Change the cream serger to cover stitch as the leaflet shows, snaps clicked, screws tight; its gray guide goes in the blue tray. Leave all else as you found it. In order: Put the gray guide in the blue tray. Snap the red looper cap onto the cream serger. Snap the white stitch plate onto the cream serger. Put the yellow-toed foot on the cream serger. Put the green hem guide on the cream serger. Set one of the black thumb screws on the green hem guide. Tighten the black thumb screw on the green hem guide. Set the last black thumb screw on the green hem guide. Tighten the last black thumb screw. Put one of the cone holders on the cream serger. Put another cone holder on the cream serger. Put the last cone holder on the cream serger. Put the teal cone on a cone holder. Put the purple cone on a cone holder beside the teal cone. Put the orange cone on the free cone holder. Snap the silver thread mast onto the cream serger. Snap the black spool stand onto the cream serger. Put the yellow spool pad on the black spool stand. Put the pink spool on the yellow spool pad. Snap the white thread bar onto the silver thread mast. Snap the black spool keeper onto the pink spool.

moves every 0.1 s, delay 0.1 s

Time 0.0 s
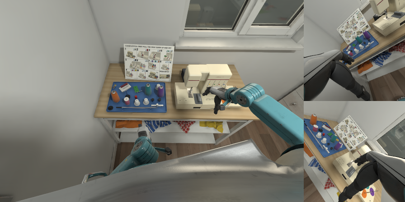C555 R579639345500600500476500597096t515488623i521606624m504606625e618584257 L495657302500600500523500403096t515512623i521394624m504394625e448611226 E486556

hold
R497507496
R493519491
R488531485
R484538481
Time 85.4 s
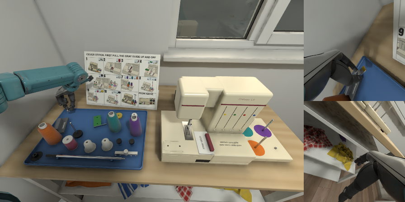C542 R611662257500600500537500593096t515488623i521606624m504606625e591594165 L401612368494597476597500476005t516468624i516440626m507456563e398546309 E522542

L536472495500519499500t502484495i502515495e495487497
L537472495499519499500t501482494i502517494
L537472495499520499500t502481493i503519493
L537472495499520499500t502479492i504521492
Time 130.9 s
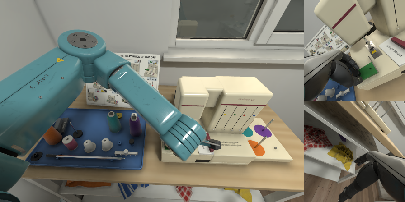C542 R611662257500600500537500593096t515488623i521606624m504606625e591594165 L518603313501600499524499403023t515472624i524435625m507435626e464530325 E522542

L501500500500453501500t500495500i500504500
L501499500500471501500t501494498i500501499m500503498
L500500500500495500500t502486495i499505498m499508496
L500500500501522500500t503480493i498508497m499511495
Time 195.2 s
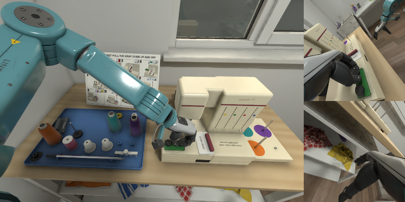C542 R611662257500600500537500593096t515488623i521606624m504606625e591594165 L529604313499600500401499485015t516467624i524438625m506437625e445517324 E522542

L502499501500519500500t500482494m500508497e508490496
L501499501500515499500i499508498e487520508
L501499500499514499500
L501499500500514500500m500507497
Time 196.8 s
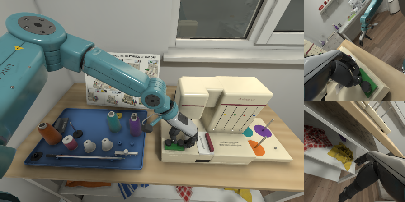C542 R611662257500600500537500593096t515488623i521606624m504606625e591594165 L529603313499600501401499513022t515471624i524435625m506434625e443519325 E522542

L500500499499471500500t500501500e487531506
L501500501500470500500m500500501e491536506
L501500501501464500500
L500500501501454500500
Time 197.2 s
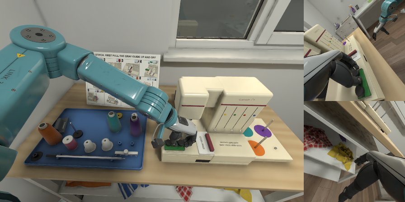C542 R611662257500600500537500593096t515488623i521606624m504606625e592594165 L529603312499600499403499477022t515472624i524435625m506435625e440529327 E522542

L501499500501447499500m500500499e535514502
L501500500501444499500
L501500499501443500500e555506495
L501500499500443501500e556505491
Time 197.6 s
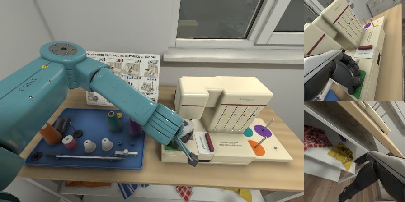C542 R611662257500600500537500593096t515488623i521606624m504606625e591593165 L529603313500600499452500412022t515472624i524435625m506435625e458538327 E522542

L501500500501444501500i500499500e552506488
L500501499500444502500e548495485
L500501499500444501500t500495500i500504500m500504500e546478481
L501499499501443501500i500504500e539483481
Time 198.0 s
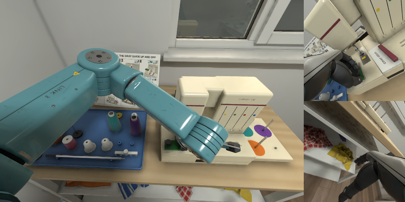C542 R611662256500600500537500593096t515488623i521606624m504606625e591593165 L529603312500600499532499405023t515472624i524434625m506435625e478535320 E522542

L501499500501453501500i500504500e522507489
L500500500500476500500t500497499i499501500m500501500e507517497
L499501499499504500500t502487496i499505498m500507497
L499500499500531500500t503478492i498509497m500511495e489487505
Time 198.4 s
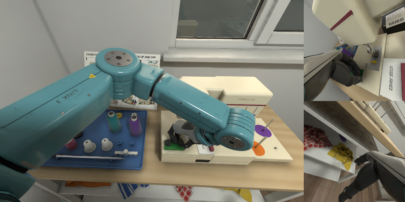C542 R611662256500600500537500593096t515488623i521606624m504606625e591593165 L529603312500600500574500433018t515469624i524437625m506436625e483538318 E522542

L499500500500549500500t502478492i498510497
L499500500500556500500t501478492i498511496m499511495e472479511
L499500500500557500500
L500500501500557500500e458483512
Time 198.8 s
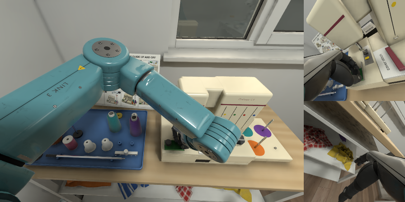C542 R611662257500600500537500593096t515488623i521606624m504606625e592594165 L529603312500600500514500401015t517467624i523438625m506438624e472530323 E522542

L500500501500557501500t500479492i499510497m500510496
L499499501500556500500e449489508
L500500501499556500500e448489505
L500500501499557500500
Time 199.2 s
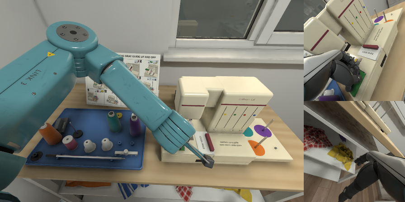C542 R611662256500600500537500593096t515488623i521606624m504606625e592593165 L529603312499600500437500423014t517467624i524438625m506438625e452524326 E522542

L500500501499551500500t499481493i498509497m500509496e471485497
L500500500499539499500
L500500500499530499500t499482494e501477493
L500500500499527500500i499508498
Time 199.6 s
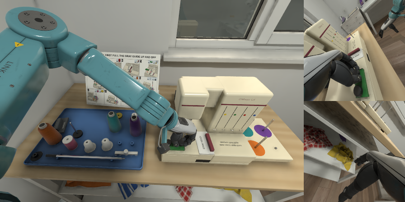C542 R611662256500600500537500593096t515488623i521606624m504606625e592593165 L529603312499600500404499474014t516467624i524438625m506437625e444519325 E522542

L501500500500525500500e525465486
L502499501501519499500e507493497
L501499501501515499500t500482494m500509497e487523509
L501499501500514500500t500482494i498506498m500508497
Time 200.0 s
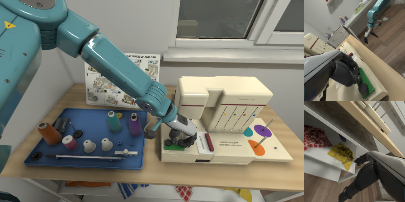C542 R611662257500600500537500593096t515488623i521606624m504606625e591593165 L529603313500600501401499511015t515468624i524439625m506438624e447513323 E522542

L501500500500514500500t500483494
L501500500500514500500t500484495i498506498m500507497e486532508
L501499501500514500500t500485495i499505498
L501499501499513500500e492529505
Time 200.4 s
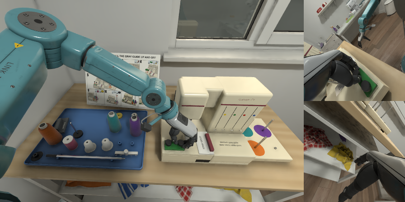C542 R611662257500600500537500593096t515488623i521606624m504606625e592594165 L529603313499600500405499531015t515468624i524439625m506438625e442525326 E522542

L501500500500513500500
L501499500500510500500
L501499500500505500500t499484494i499506498
hold
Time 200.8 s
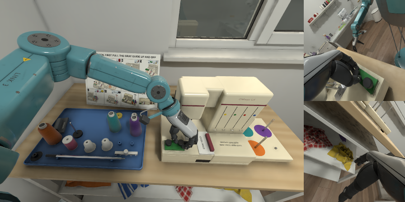C542 R611662256500600500537500593096t515488623i521606624m504606625e592593165 L529603313499600500411499546015t516468624i524439625m506438625e442531327 E522542

Lt499483494
Lt499482494i499507498m500507497
Lt500491498i499503499m500504499
Lt500501500i500499500m500499500
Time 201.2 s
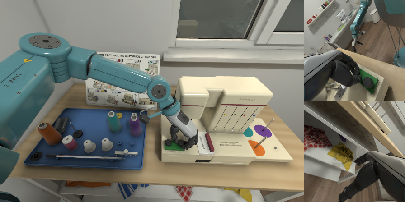C542 R611662256500600500537500593096t515488623i521606624m504606625e592593165 L529603313499600500411499546015t516468624i524439625m506438625e442531327 E522542

L501499500500494500500
L500500500500484500500t500501500i500498500m500498500e501480497
L500500500500477500500m500498500
L499500500500475500500e506470494
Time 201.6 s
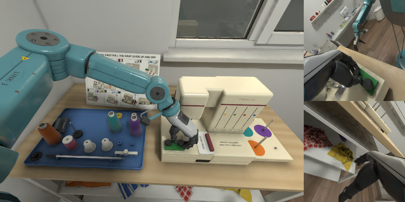C542 R611662257500600500537500593096t515488623i521606624m504606625e592594165 L529603313499600500405499532020t516471624i524437625m506436625e442524326 E522542

L499500499500475500500e500488497
L499500498500473500500e495508501
L500500499500471500500e489527505
L501499501500469500500e493535505
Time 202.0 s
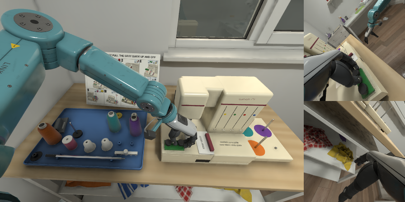C542 R611662256500600500537500593096t515488623i521606624m504606625e591593165 L528603312499600500400499500020t516471624i524436625m506435625e441522325 E522542

L500500501500464500500m500501500
L501500501501454500500
L501500500501447499500e536516502
L501500500501444499500t500501500
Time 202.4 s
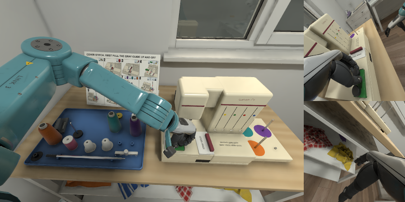C542 R611662257500600500537500593096t515488623i521606624m504606625e592594165 L529603312499600500415499448020t516470624i524436625m506435625e443535327 E522542

L501500500501444500500e555506495
L501500499500443501500e556505491
L501500499501443501500e552506488
L500501499500444501500e548495485
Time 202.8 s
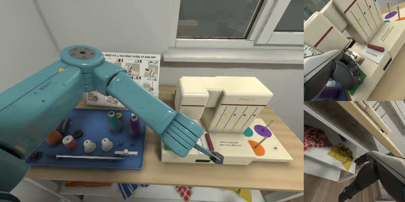C542 R611662257500600500537500593096t515488623i521606624m504606625e591594165 L529603313501600499491499400021t516471624i524436625m506435625e469539324 E522542

L500501499500444501500t499495500i500503500m500504500e546478481
L500500500500444501500t500493499i499502500m500503499e538483482
L501499500501454501500t501483495i499507498m500507497e522504489
L500500500500476501500t503475490i498511496m499512494
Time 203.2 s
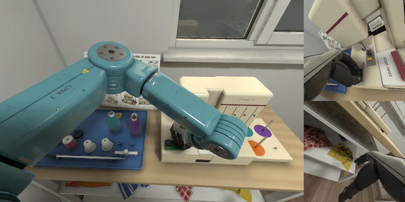C542 R611662257500600500537500593096t515488623i521606624m504606625e591594165 L529603313500600500566500425017t515469624i524437625m507436625e483536318 E522542

L500500500500502500500t503477491
L499499500500527500500i498512496m499512495
L499499500500543500500
L499499500500549500500t501479492m500511496
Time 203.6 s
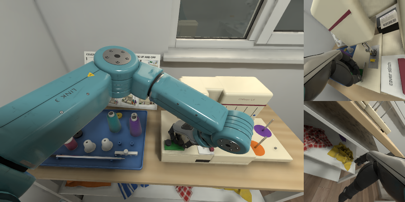C542 R611662257500600500537500593096t515488623i521606624m504606625e591593165 L529603312500600500555500416014t516467624i524438625m506438624e480534320 E522542

L499499500500550500500i498511496m500510496e470483511
L500499500500549500500t500480493i498510497
L500499501499549500500t500481493m500509496e461485510
L500499501499549500500t500482493i499509497
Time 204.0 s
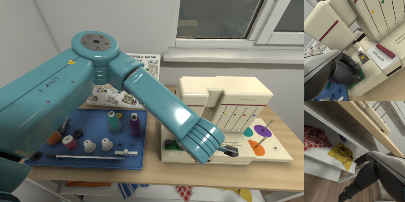C542 R611662257500600500537500593096t515488623i521606624m504606625e592593165 L529603312499600500485500401014t516467624i523438625m506438625e466528324 E522542

L500500500500549500500t500483494m500508497e455489507
L500500500500549500500
L500499500499549500500i499508498e459490501
L500500500499549500500e471484497
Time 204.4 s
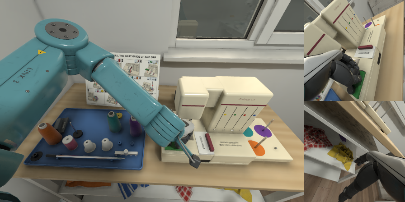C542 R611662256500600500537500593096t515488623i521606624m504606625e592593165 L529603312499600501423500436014t516467624i524438625m506438625e448524326 E522542

L500500500499543500500
L500499500499529499500
L501499500499517499500t500484495m499508497
L501499500500513500500t500485495i499507498
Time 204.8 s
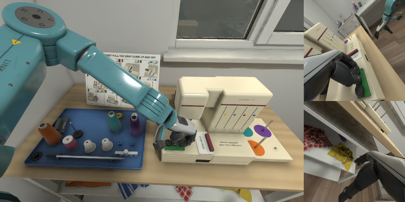C542 R611662257500600500537500593096t515488623i521606624m504606625e591594165 L529603313500600500401500484015t516467624i524438625m506438625e445517324 E522542

L500500499500513500500m500507497
L500500499500513500500
L501499500500512500500
L501499501501512500500e507494497
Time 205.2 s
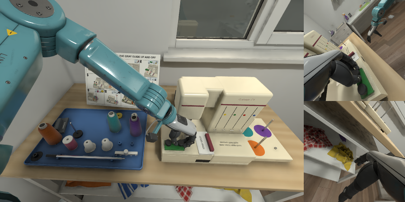C542 R611662257500600500537500593096t515488623i521606624m504606625e592594165 L529603312500600500400500503015t515468624i524438625m506438625e451508321 E522542

L501500500501515500500e483527511
L501500500499520500500t500485495i499506498m499506498
L500499500499522500500e477553514
L500499500500523500500e485548509
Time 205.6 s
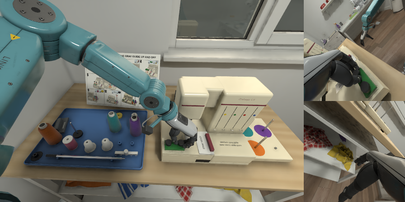C542 R611662256500600500537500593096t515488623i521606624m504606625e592593165 L529603313500600500404500527015t516468624i524439625m506438625e443523326 E522542

L500499500500520500500t500491498i499503499m500503499e493538505
Lt500498500i500501500m501500500
L500500500500499500500t500501500i500499500m501499500
L500500500500487501500t500501500i500498500m500498500e501483498
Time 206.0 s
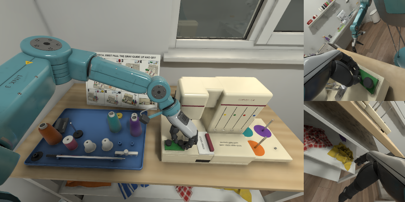C542 R611663257500600500537500593096t515488623i521606624m504606625e592594165 L529603313500600500411500546017t516470625i524438625m506438625e441533327 E522542

L500500500500478501500t500501500i500498500m500498500
L500500500500474500500t500501500i500498500m500498500
L499500499500474500500e503480496
L499500498500474500500t500501499e493505501
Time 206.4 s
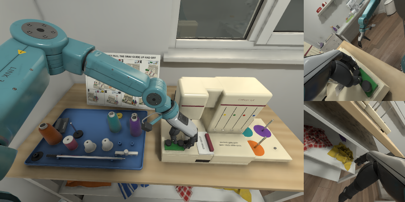C542 R611663257500600500537500593096t515488623i521606624m504606625e591594166 L529604313499600501401499517021t515471625i524436625m506436625e443522325 E522542

L500500499500474500500i500499500e489525504
L500500501500472499500e491533504
L500500501500465500500
L500501500500457500500
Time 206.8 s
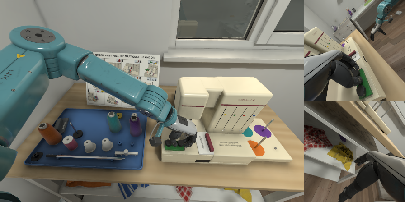C542 R611663257500600500537500593096t515488623i521606624m504606625e592594166 L529604313499600500403499477022t515472624i524435625m506435625e440533327 E522542

L501499500501452499500
L501499500501450499500
L501500500501450500500e547509498
L501501500500450501500t500500501e551502495
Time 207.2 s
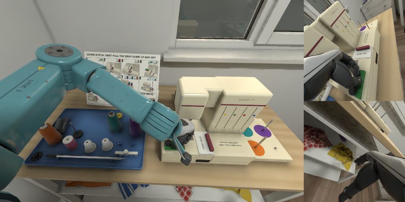C542 R611662257500600500537500593096t515488623i521606624m504606625e592594165 L529603313500600500433500425023t515472624i524435625m506435625e449538328 E522542

L501500499500451501500m500499500
L500500499501451501500i499499500e547500489
L500500499501451501500e545487486
L500500500500450501500t500497500i500501500m500502500e542478483
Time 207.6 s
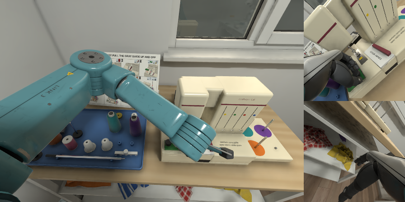C542 R611662256500600500537500593096t515488623i521606624m504606625e592593165 L529603312501600500500500400023t515473625i524435625m506434625e468539324 E522542

L501500500500450501500t500494500i500504500m500505500e536482483
L500500500500452501500m500505500
L500500500500467500500t500497499i500501500m500501499e513513494
L500500500500488500500t501488496i499504498m499505497e502514499
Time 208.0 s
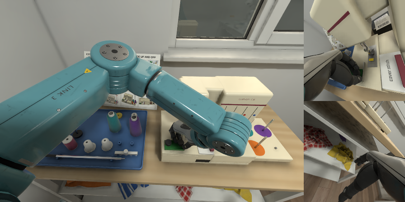C542 R611662256500600500537500593096t515488623i521606624m504606625e591593165 L529603312500600500571500429018t515469625i524437625m507437626e483536318 E522542

L500500499500514500500t503479492i498508497m499509495e493508504
L500500500500535500500t502482494
L499499500500546500500t502481493i499509497m500509496
L499499500500549500500t502478492i499511497m500510496
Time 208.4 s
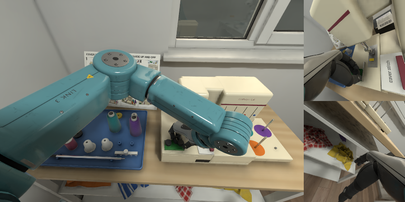C542 R611662256500600500537500593096t515488623i521606624m504606625e592593165 L529603312500600500549500413015t516467624i523437625m506438624e478536321 E522542

L500499500500550500500e468482511
L500499501500550500500t501478491m500510496
L500499501500549500500t501479492e460485509
L500499501499549500500
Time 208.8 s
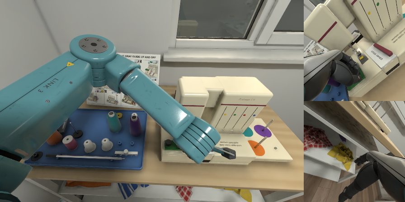C542 R611662257500600500537500593096t515488623i521606624m504606625e592594165 L529603312499600500478500403014t516467624i524438625m506438624e464530325 E522542

L500499501499549500500t500481493i498509497m500509497e455490505
L500499500499549500500t500482493i499508497m500508497
L500500500499549500500t500482494e464488499
L500500500499549500500t500483494m499508497
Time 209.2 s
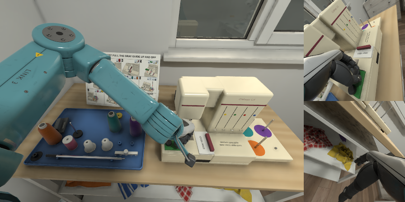C542 R611662256500600500537500593096t515488623i521606624m504606625e592593165 L529603312499600500424499435014t516467624i524438625m507438625e450527326 E522542

L500499500499539499500i498507498
L501499500499526499500t501484494i498507498e500482496
L501499500500519500500
L501500499500517500500
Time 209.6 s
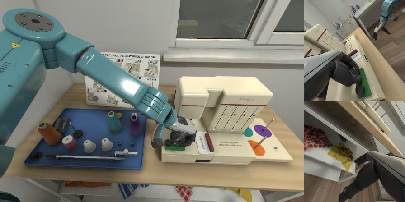C542 R611662256500600500537500593096t515488623i521606624m504606625e592593165 L529603312499600500401499489015t516467624i523438625m506438625e444518324 E522542

L500499500500517500500t500487496i499506498m500505498
L501499500500518500500t500487496e507491497
L501499500500519500500t500486496
L501499500500522500500e481542512
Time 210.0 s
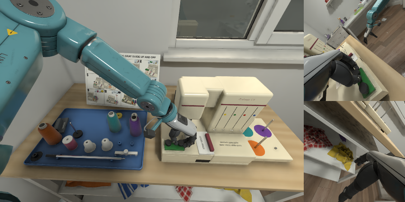C542 R611662257500600500537500593096t515488623i521606624m504606625e591593165 L529603313499600500401499514015t516468624i523438625m506438625e446516324 E522542

L501499500500523500500t500483494i499507498m500506497e483550511
L500499500500523500500t500479493i499508498m500507497e489545507
L500499500499516499500t500480493
hold
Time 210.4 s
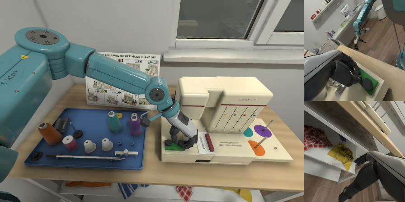C542 R611662257500600500537500593096t515488623i521606624m504606625e592594165 L529603313500600500410499545015t516468624i523438625m506439624e441533327 E522542

Lt500481493
Lt500482494
Lt500485495i499506498m500506498
Lt500493498i500503499m500502499
Lt500501500i500499500m500499500
L501499499501492501500t500501500
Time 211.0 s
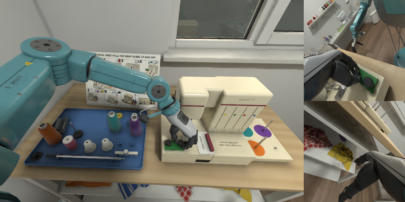C542 R611662257500600500537500593096t515488623i521606624m504606625e592594165 L529603313500600500412500547016t516469624i524438625m506438625e441534327 E522542

L500500500501481501500t500501500i500498500m500498500e502475497
L500500500500475500500t500501500i500498500m500498500
L499500499500474500500e504472495
L499500498500474500500e500492498
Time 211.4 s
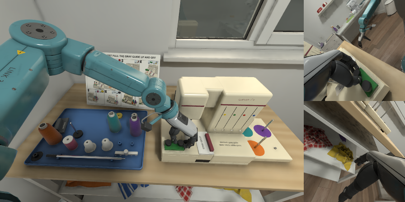C542 R611663257500600500537500593096t515488623i521606624m504606625e592594165 L529603313499600501401499517021t515471624i524435625m506436625e442523326 E522542

L500500498499474500500e493514502
L500500500500473500500e488531505
L500500501500469500500e495534504
L500500501500460500500
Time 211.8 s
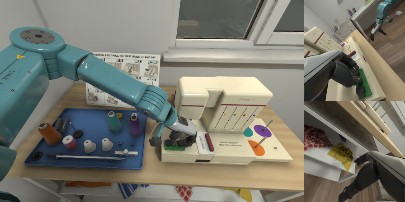C542 R611662256500600500537500593096t515488623i521606624m504606625e592593165 L529603312499600500403499476021t515471624i524435625m506435625e439532327 E522542

L501499500501453500500
L501500500501450500500
L501500500501450500500e543511500
L501500500501450500500t500501500e550504496
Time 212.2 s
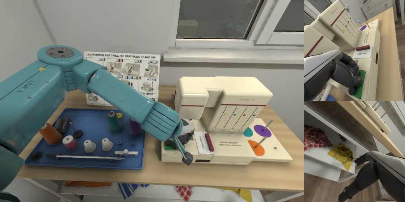C542 R611662257500600500537500593096t515488623i521606624m504606625e592594165 L529603312500600499442499419021t515471624i524435625m506435625e451539327 E522542

L501501499501450500500e550503493
L500501499500450501500i500499500m501499500e547506490
L500501499500450501500e546494487
L500501499500450501500e545477484
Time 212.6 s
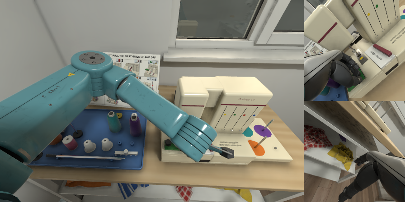C542 R611662257500600500537500593096t515488623i521606624m504606625e592593165 L529603312501600499502499400022t515472624i524435625m506435625e466541325 E522542

L500500500501450501500t500495500i500504500m500504500e540473482
L501499500501450501500
L501499500500458501500e517519492
L500500500499477500500t500497499i500501500m500501500
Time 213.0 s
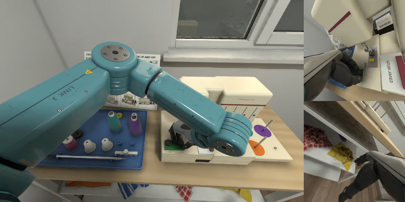C542 R611662257500600500537500593096t515488623i521606624m504606625e592593165 L529603312500600500572500431018t515469625i524437625m507436626e483537318 E522542

L499501500500501500500t502486495i499506498m499507497e499510501
L500501499500526500500t503477491i498510496m499511495e490499505
L500500500500542500500t503479492
L499500500500548500500t501480493i498511497
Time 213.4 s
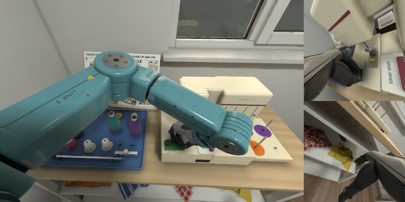C542 R611662257500600500537500593096t515488623i521606624m504606625e592594165 L529603312500600500551500414014t516467624i524437625m506438625e480538320 E522542

L499500500500549500500t501479492i498511497m500510496
L500499501500549500500e467482511
L500500501499549500500
L500500501499549500500t501480493i499510497e458486509
